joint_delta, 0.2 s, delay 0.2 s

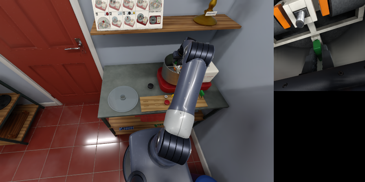R joints 25 62 44 11 55 -29, 703 -264 174, 35 1 -94, 2 100 2, 13. Torso joints 539. Base. Camera 13 145 773, 57 -6 -82, -11 -99 0

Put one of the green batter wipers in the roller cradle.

R499502502500496499487
